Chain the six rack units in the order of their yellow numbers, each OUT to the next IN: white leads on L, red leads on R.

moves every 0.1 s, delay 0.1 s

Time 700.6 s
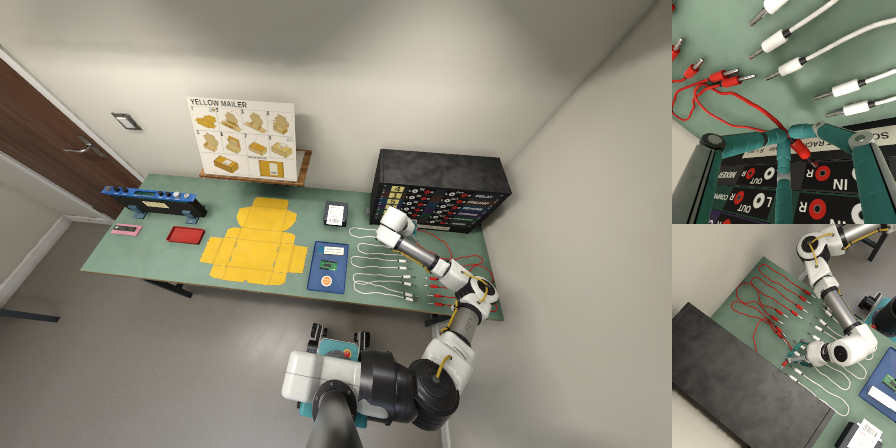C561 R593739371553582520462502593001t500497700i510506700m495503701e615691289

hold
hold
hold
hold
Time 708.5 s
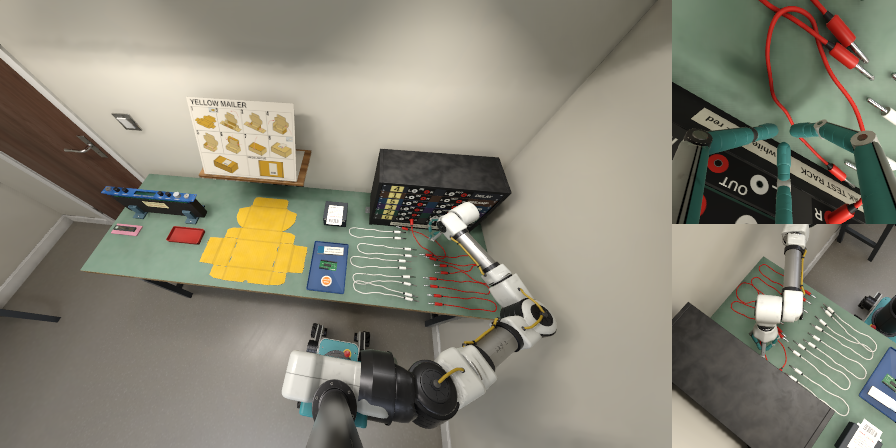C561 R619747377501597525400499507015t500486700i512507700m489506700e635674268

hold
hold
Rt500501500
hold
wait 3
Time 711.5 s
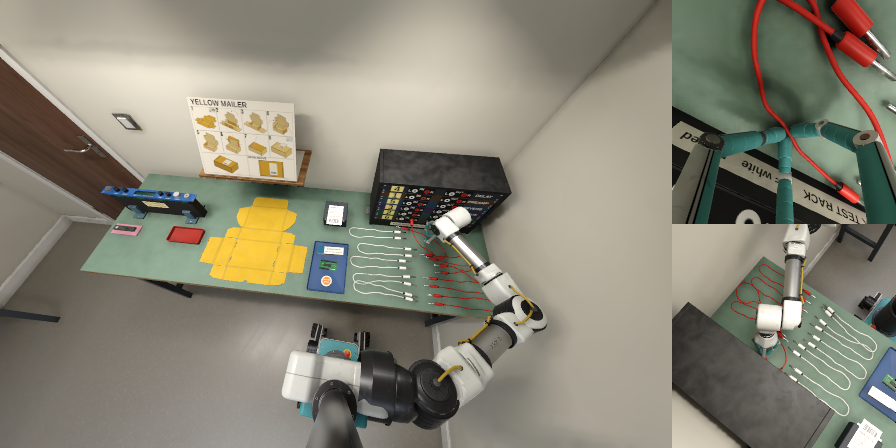C561 R619758379501597525400498510004t500495700i512507699m495504701e633678271

Ri497498501
R500500498i497497500
R505500496t500506499i496497500m506495498
R512500493
R522500488
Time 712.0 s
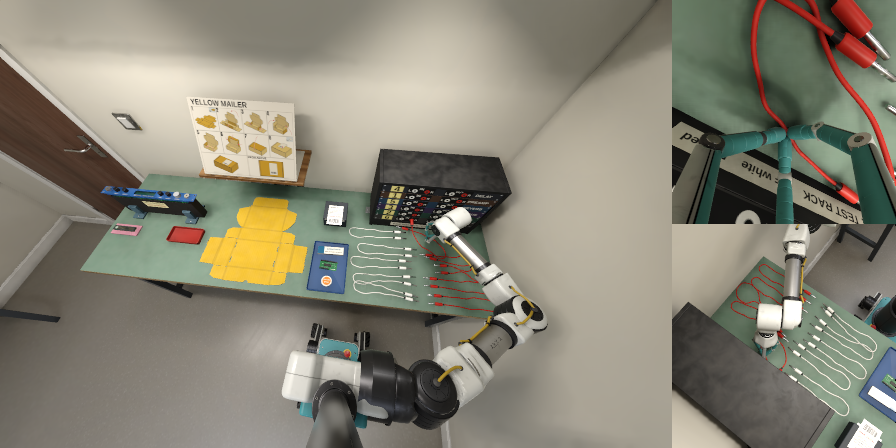C561 R619758379501597525400498510001t500496701i508506700m495504701e633678270

R531500484i496496500m506495498
R539499479t500508497i495494498m510493496
R545499476t500517492i483488492m521486489
R545499476t500526487i472482484m532480481
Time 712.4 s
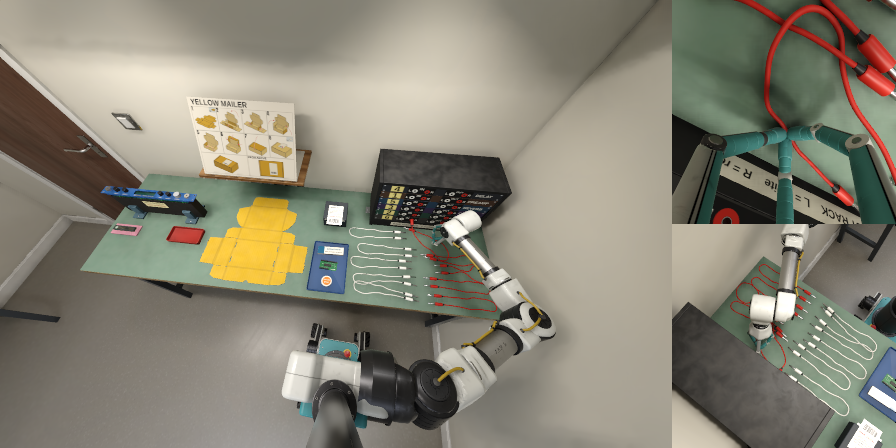C561 R629758374501597525400498510000t500497701i507506700m495504702e636676265

R542499478t500528486i470480482m534478479
R534498482i470480483e507493485
R525498487t500520491i479485489m526483486e505493490
R515498491t500518493i482487491m522485488
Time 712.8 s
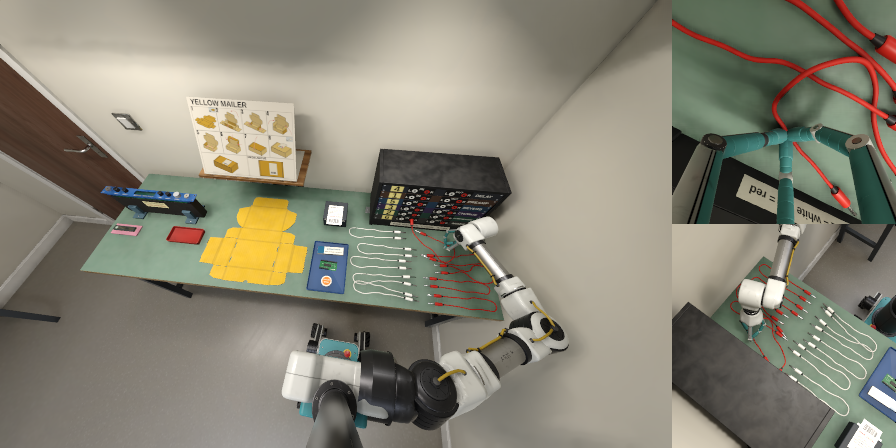C561 R641758368501597525400498510000t500498700i506506699m496505701e638675258

Rt500514495i487489494m518487491
hold
R500498499
hold
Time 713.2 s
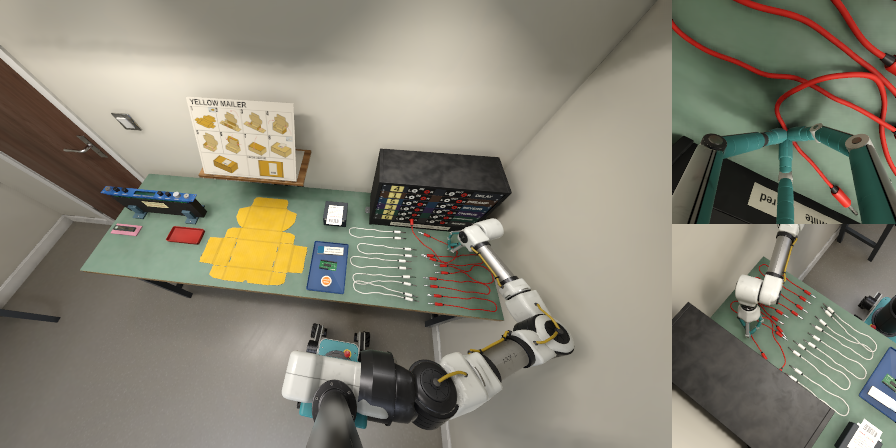C561 R644758366501597525400498510000t500498700i506506700m496504701e639673256

hold
Rt500494499i508502499m496500498
hold
Ri508503500
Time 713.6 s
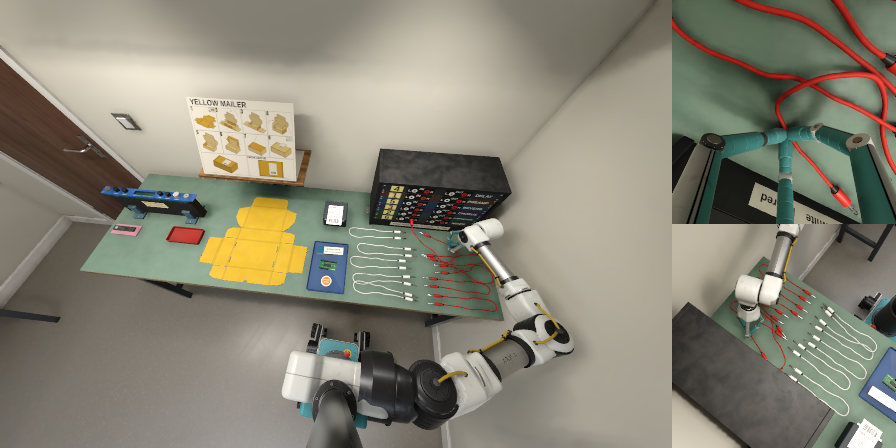C561 R644758366501597525400498510002t500495699i508506699m495504700e639673257

Ri509505501
Ri511506501
Ri511506501
Ri513506502
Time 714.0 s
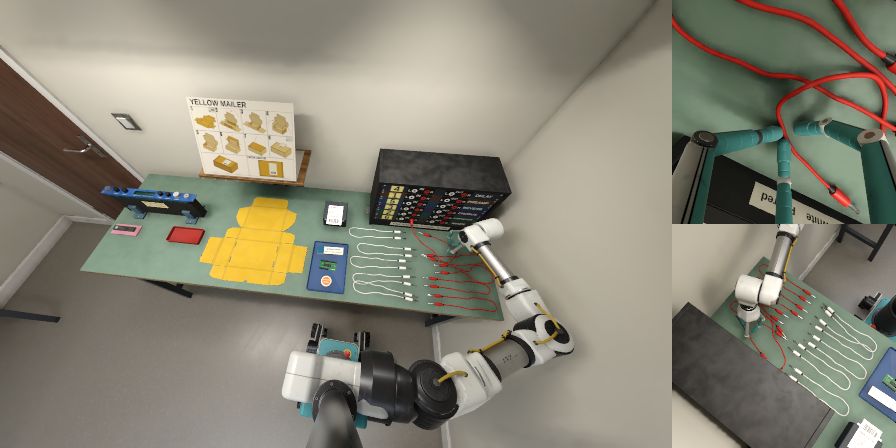C561 R644757366501597525400498510011t500492699i516510699m492504699e639673257

Ri513506503
Ri510504503
Ri507502503
Ri504501502
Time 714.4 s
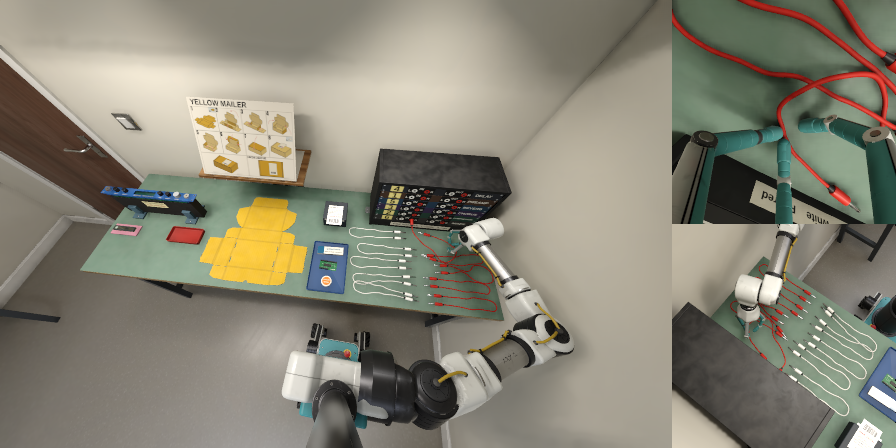C561 R644757366501597525400498510015t500492699i521512699m492504699e639673257

Ri501499502
Ri500499502
Ri498498502
R498500500500499500500
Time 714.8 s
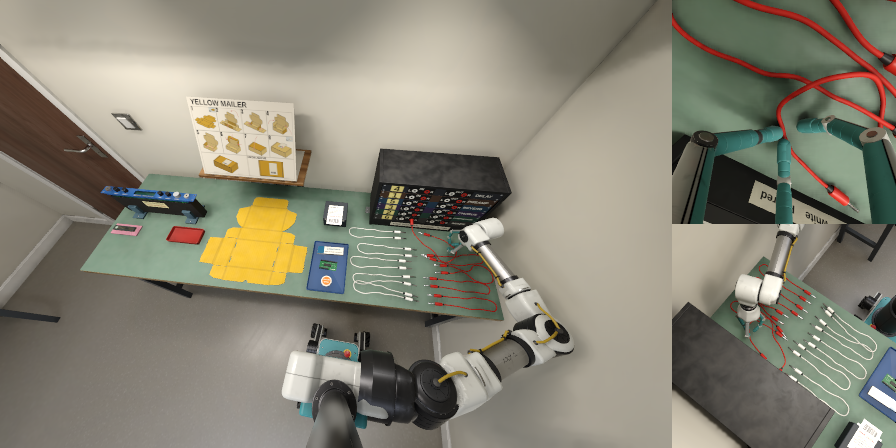C561 R644757366501597525400498510014t500492699i520511700m492504699e639673257

R496497502499497501500i498499501
R491494506498494502500i499500500
R485489510496491503500i499501498
R475486516495488504500
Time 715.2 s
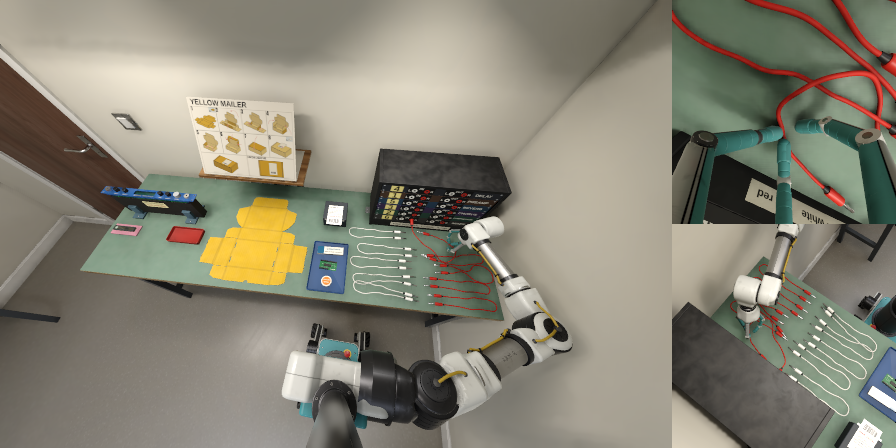C561 R643756367498597523400497506013t500492699i518510701m492504699e639673258

R465485523494485506500i501501499
R459488528494484506500
R458491529495486506500
R463494525496489505500
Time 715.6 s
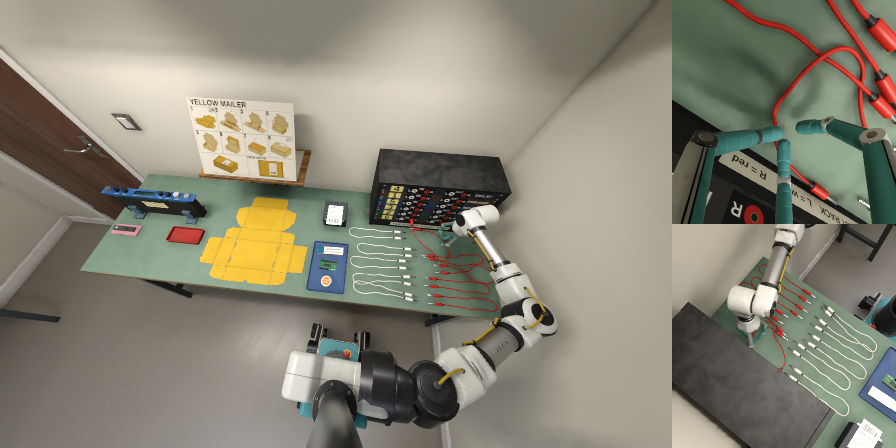C561 R632753374489598516401491491013t500492699i518511699m492504699e634673268

R470496520497492504500
R479498514498494502500
hold
hold
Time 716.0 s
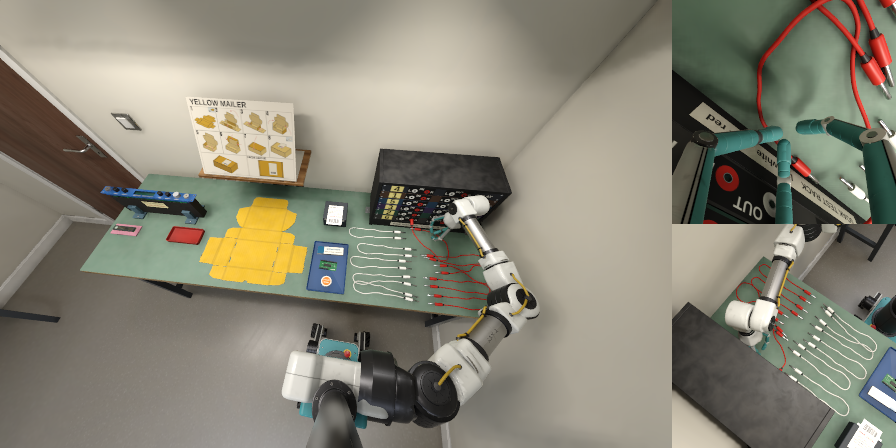C561 R623752379484598511402486483013t500492699i518511699m492504699e629674279

Rm498499501
Rm496499501
Rm494499501
R498499499m493500501
R497500493502501497500m492500501
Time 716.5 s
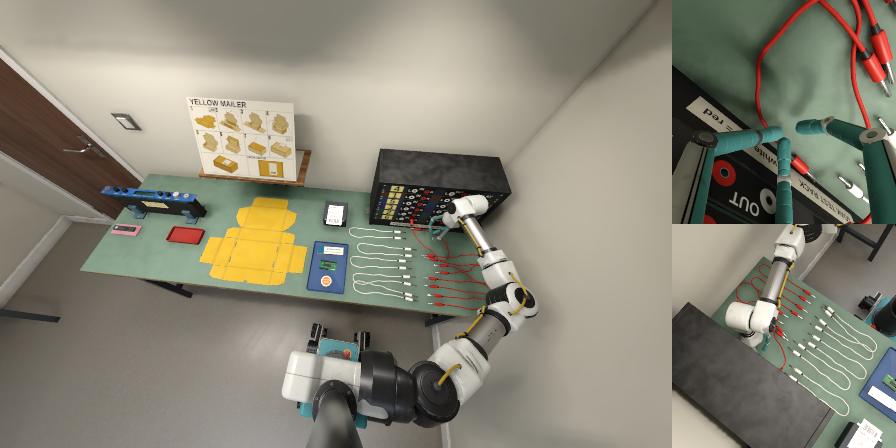C561 R622752380484598511403486481012t500492699i518511699m493504700e628674280

R495502484504501493500m492501501
R495505470505500491500m495502500
R497506456506499490500m503501499e526496451
R506500445504497490500m506500499
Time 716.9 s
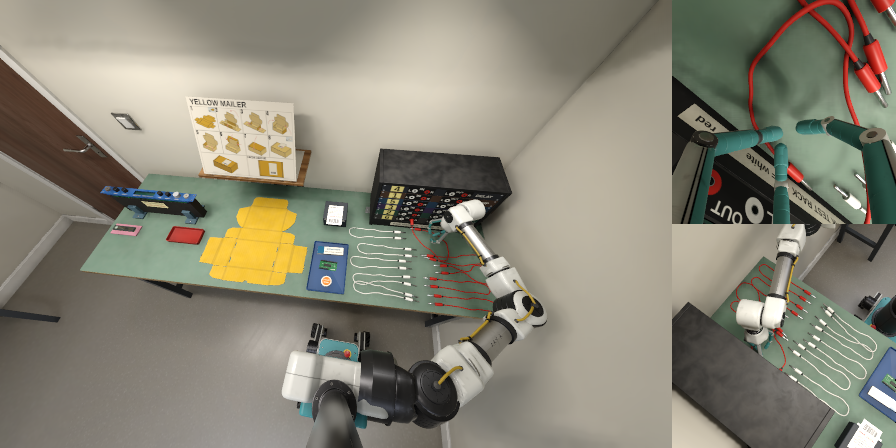C561 R622753375491598515402494481017t500492699i518511699m486505700e632674273

R516491438502495491500
R529479442499492493500m504499500
R540471451496490495500
R547471467493488498500m501500500
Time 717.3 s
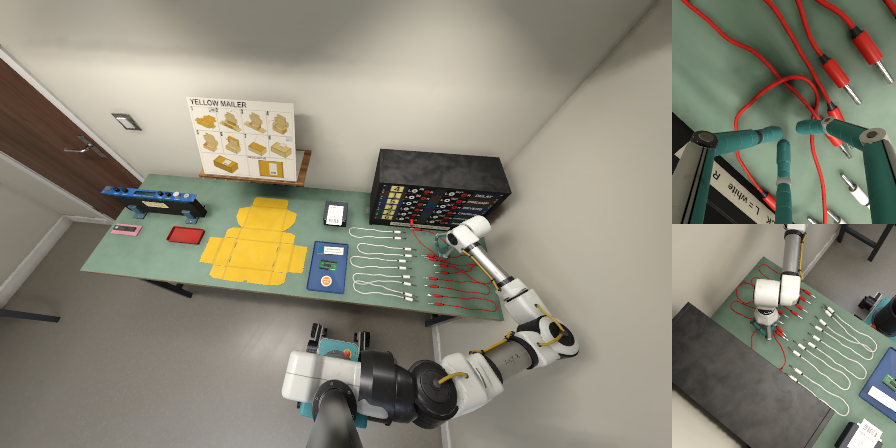C561 R628751358499598518403504475013t500492699i518511699m492504700e640671256

R547477480492487499500
R538491492491487501500
R527502498492488501500
R515506500
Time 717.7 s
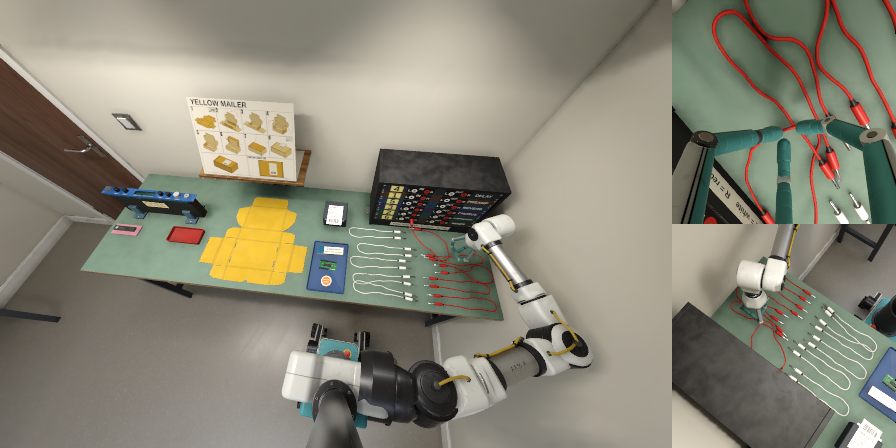C561 R642745351498600509408502462013t500492699i518511699m493504700e642667251

hold
R502501499
hold
hold
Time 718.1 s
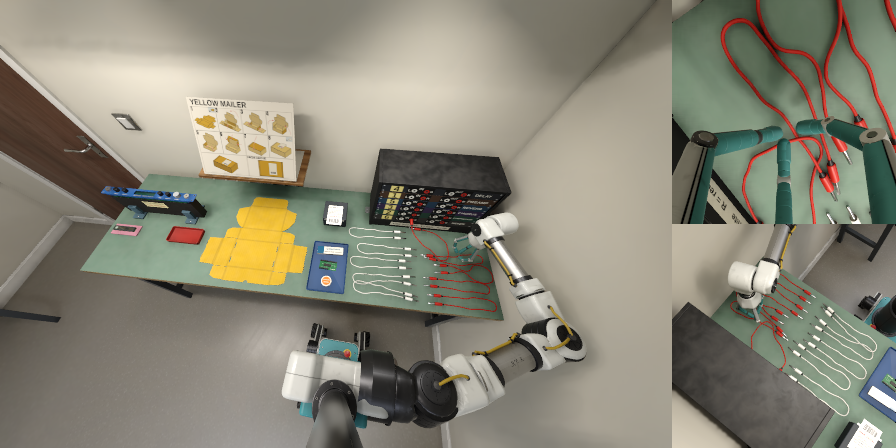C561 R645747351497600506410500457013t500492699i518511699m493504700e641668254

hold
R499498499500500500500
R499499499
R499503501500498500500
R498508502500496500500
R498514502500495500500
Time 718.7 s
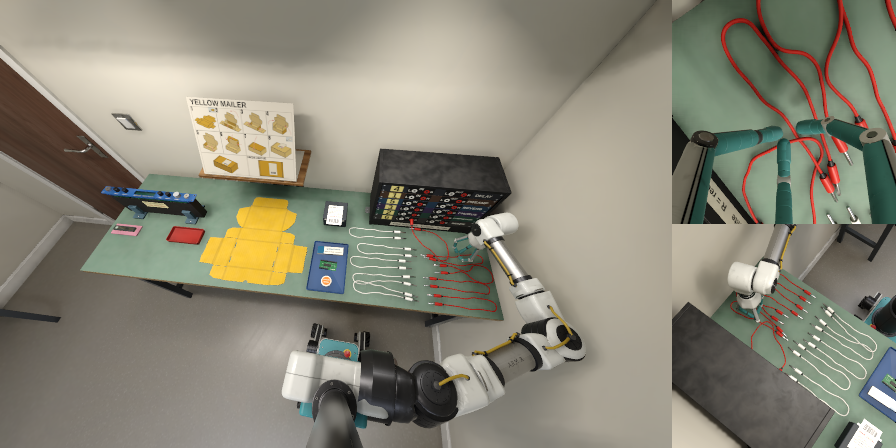C561 R645747351497600506410500457013t500492699i518511699m493504700e640668254

R498517502500495500500
R498519501500496500500
R498519500
R498518500500498500500
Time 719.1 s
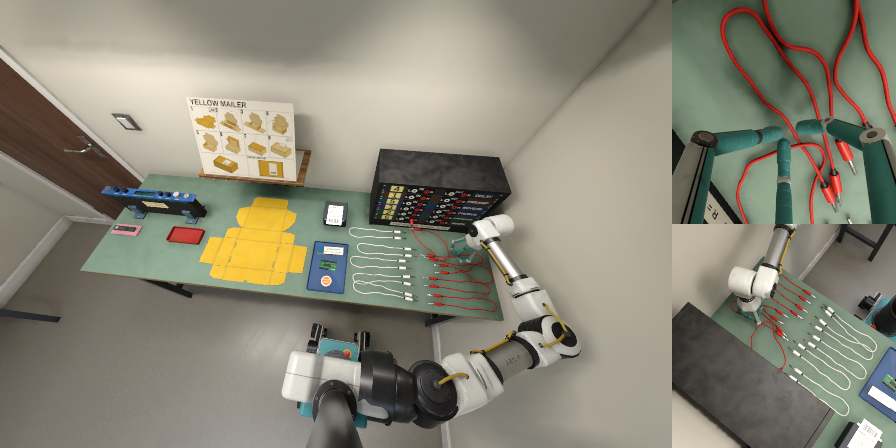C561 R645752352497600505412499453013t500492699i518511699m493504700e640670256

R498514500
R498509500
hold
hold
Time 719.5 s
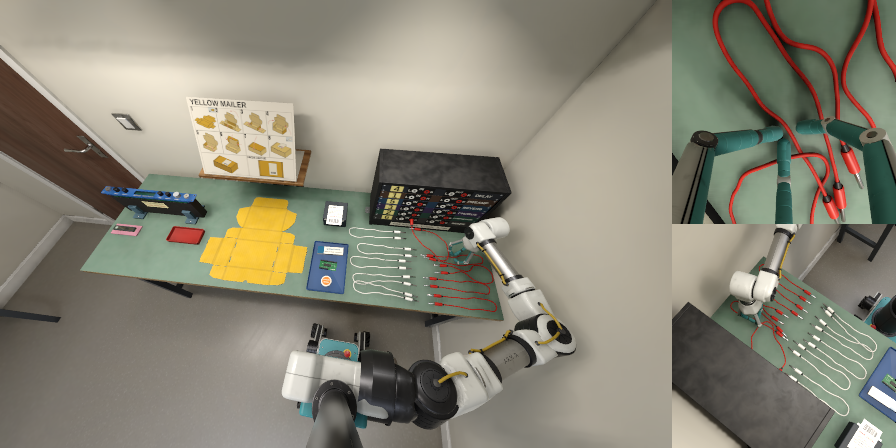C561 R645758352496600505413499451013t500492699i518511699m493504700e639672257

Ri501500501
Ri502500502
Ri503501502
R499500499t500504500i496498500m504497500
hold
R499500498t500504500i495497500m505498500
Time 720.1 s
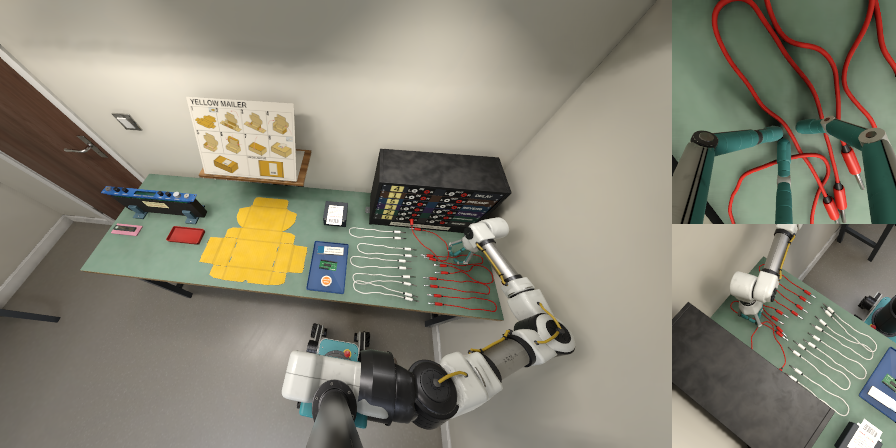C561 R645758352496600505413499451012t500493699i519511700m493504700e639672257

Rt500504500
R499500499t500503500m503498499
Rt500505500i496497500m505496499
Rt500506499i496497500m506495499
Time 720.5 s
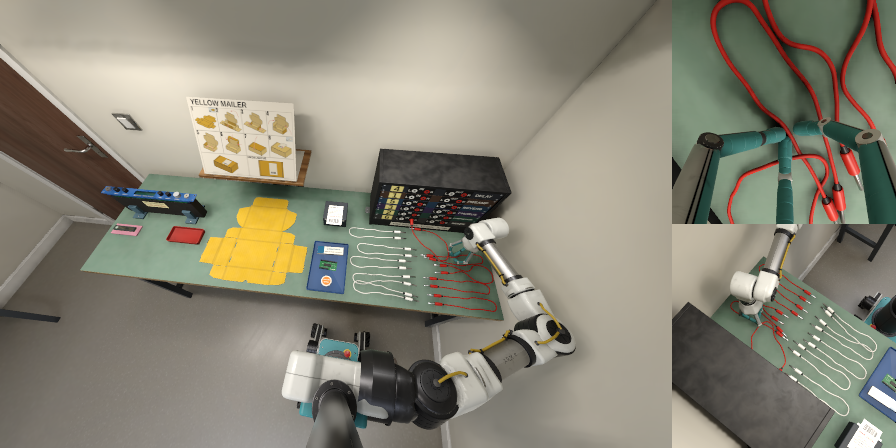C561 R645758352496600505413499451007t500495700i515509699m495504701e639672257

Ri496497500
Ri496498500
Ri495498500
R500501499500499499500i495498500
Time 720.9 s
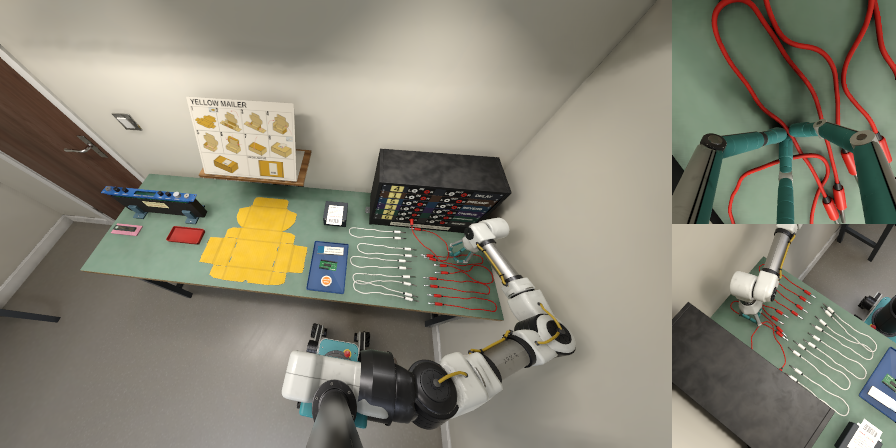C561 R645758352496600505413499451002t500497701i512506700m496505701e640672257

R504500499500498499500i494497500
R509500500500497498500i494497499e499498504
R517500501500495497500i493496499
R524500503499493496500i496497498m505494497
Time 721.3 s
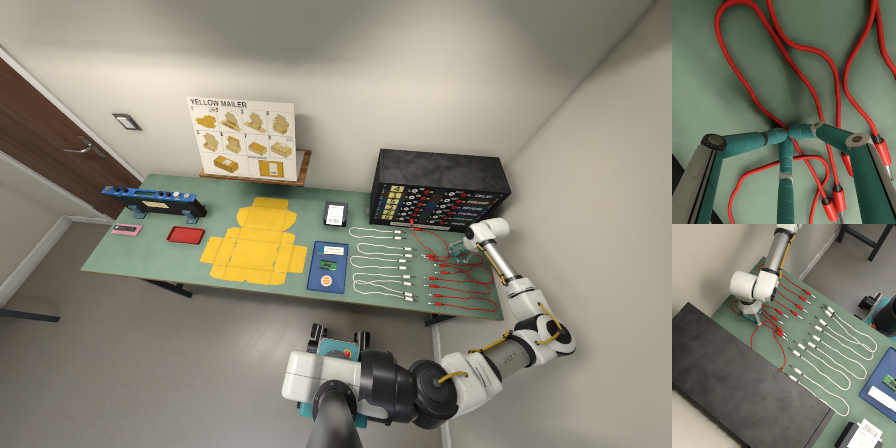C561 R646758352497600505414500449001t500497701i509506701m495505702e640672257

R531499506499491496500t500512495i485491493m516488492
R536499510499490495500t500521490i474484487m528482485
R539498514499489494500t500528486i467480481m535477479
R538498516499489494500
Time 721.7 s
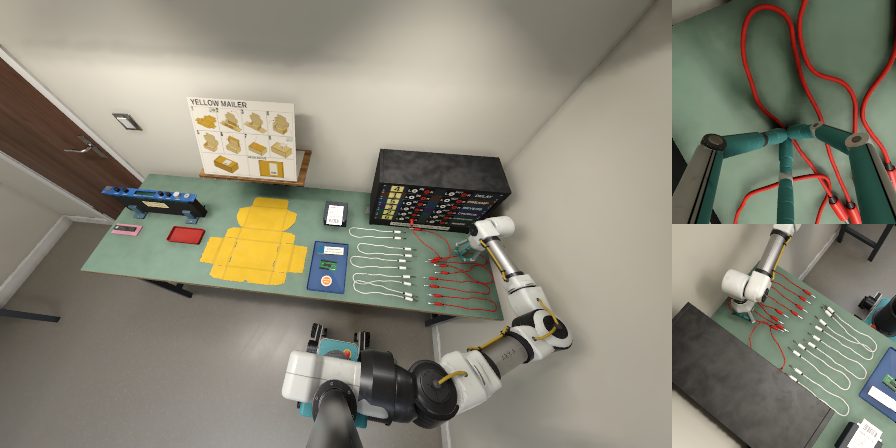C561 R653758354500600504418502443000t500498700i508505700m496505701e638671261

R534498516499490495500
R529498515499491495500t500526488
R523498513499493496500i467480482
R517498511499495497500
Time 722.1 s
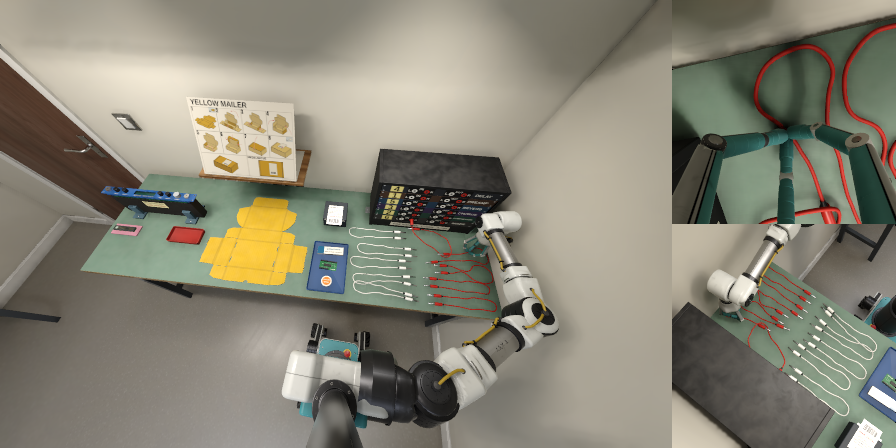C561 R665758358504600503425505434000t500499699i508505700m496505701e634672269

hold
R508499502
R506499499499498502500
hold
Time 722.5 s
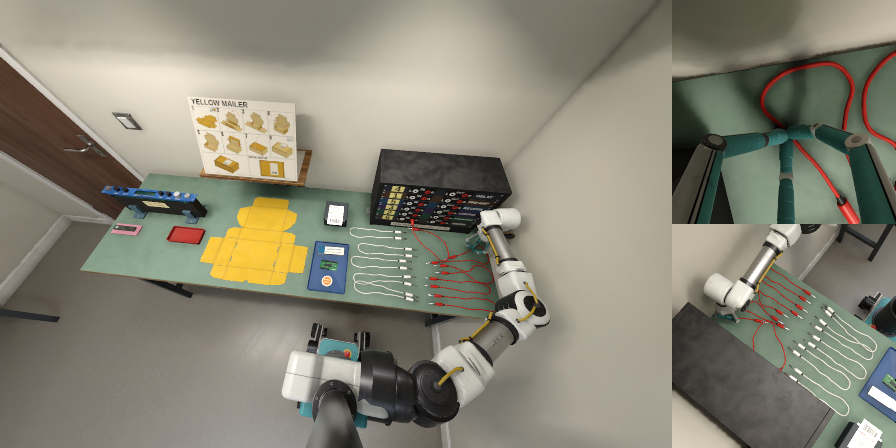C561 R672758362510599503429510431000t500499700i508505700m496505701e634673273

hold
hold
R502499496499502505500
R500499494499505505500
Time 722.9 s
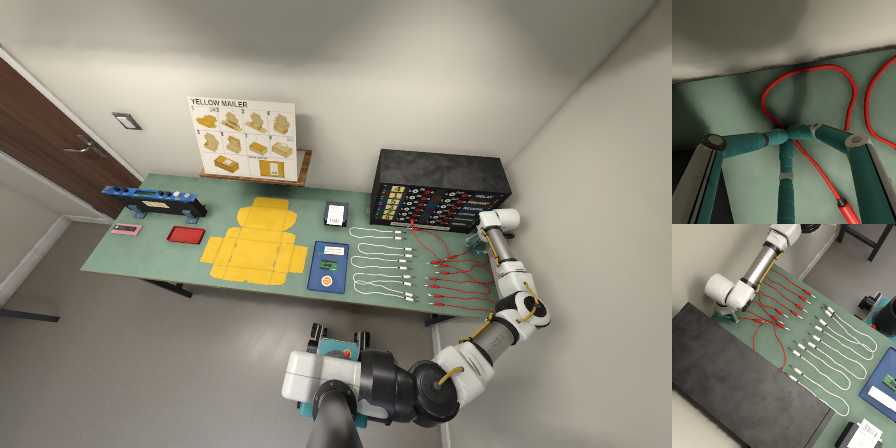C561 R672758363512599504429511430000t500499700i508505700m496505701e634673273

R498499492499509505500
R495499490499512505500
R492499488500516504500
R489499487501519503500e505498492
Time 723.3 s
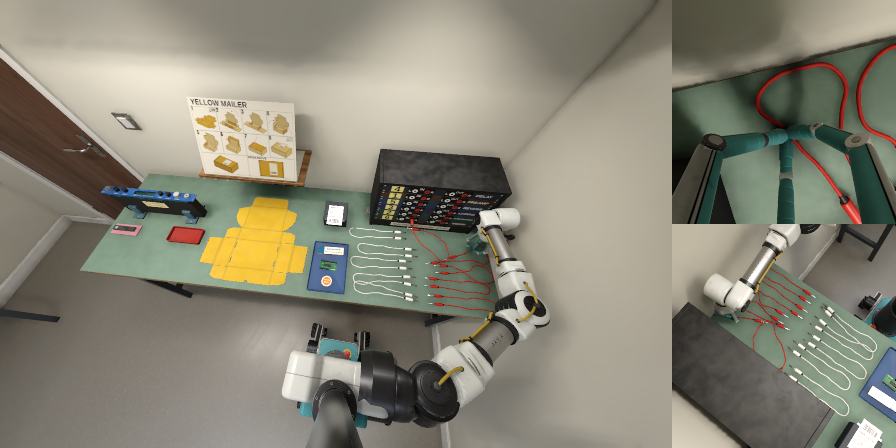C561 R671758361510599501423509437000t500499700i508505700m496505701e633673273

R488499489501519502500
R488499490501518502500
R489499492501514501500
R491499493500511501500
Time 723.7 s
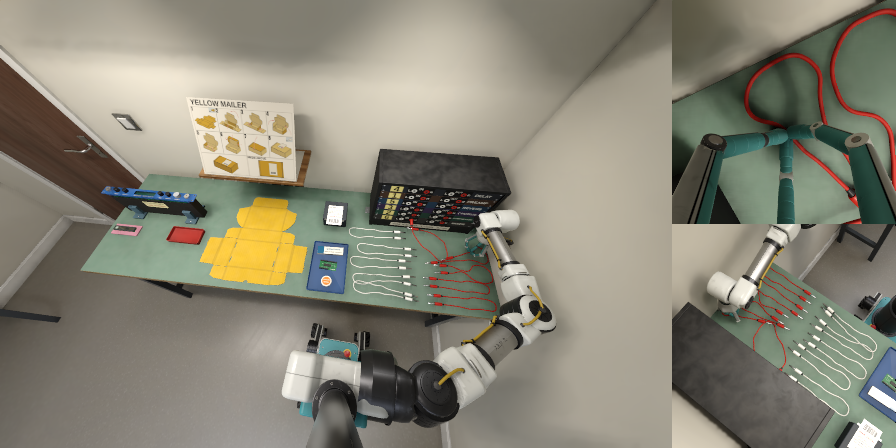C561 R668758358509600500413508452000t500499700i508505700m496505701e634672270

R494499495500507500500
hold
hold
hold
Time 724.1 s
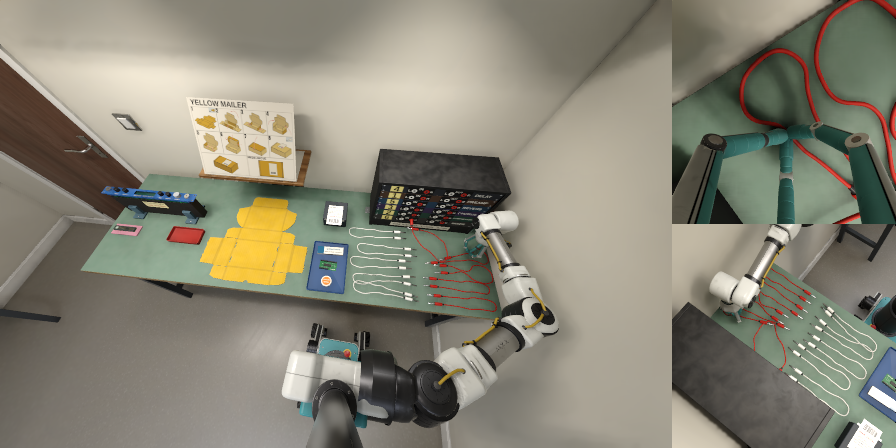C561 R666758357508600500408507461000t500499700i508505700m496505701e635672268

hold
Rt500496499i497498497m505494496
Rt500493500i506503499m496499499
Ri506504499
Ri508506500
Ri507504501m498501500
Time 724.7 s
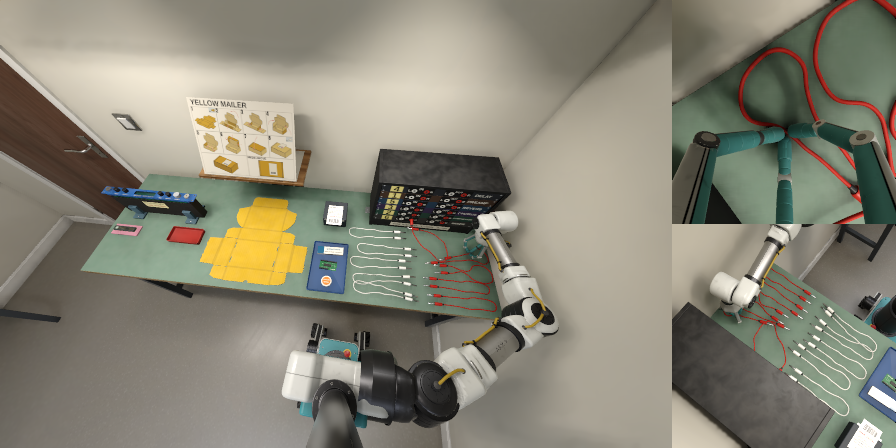C561 R665758357508600500408507461006t500493699i512507699m494504700e635672268

hold
hold
hold
hold
R497492500502505501500
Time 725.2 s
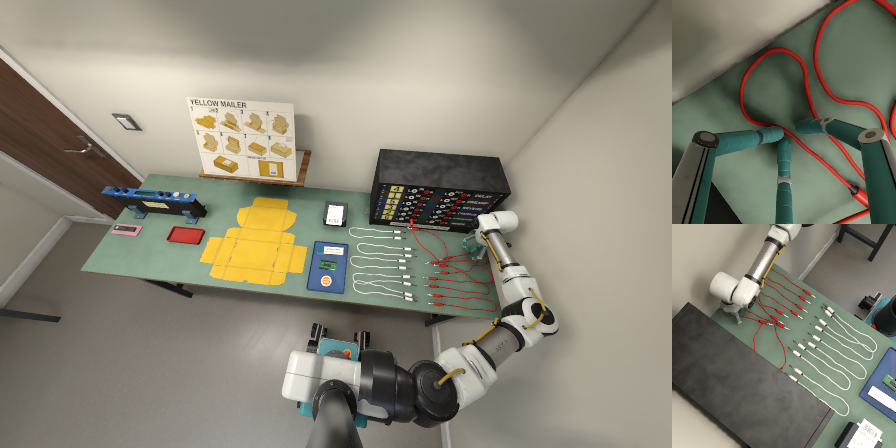C561 R666758357508600500408507461013t500493699i519511700m492505700e635672268

R494485501504510502500
R486476505507516503500
R475472511508521504500
R461471519510526505500
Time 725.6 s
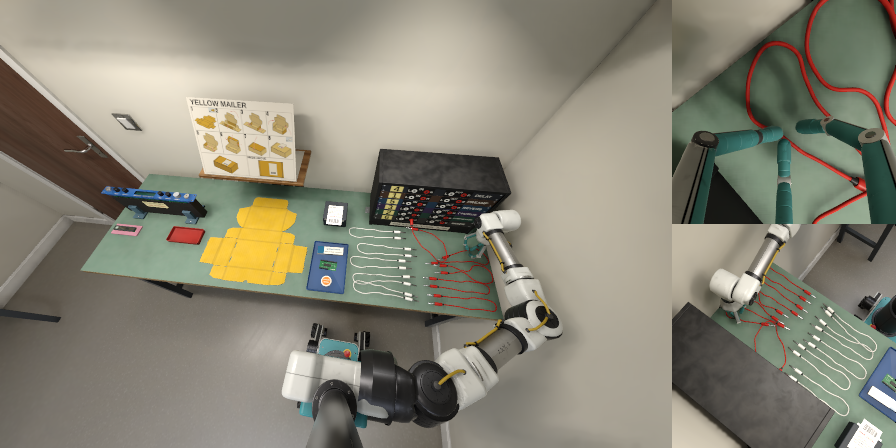C561 R664755357507600502405507469013t500492700i519511700m492505700e636671266

R449474527511529507500
R440479532511530508500e498500504
R438486533511531510500e497502507
R443493529510530511500
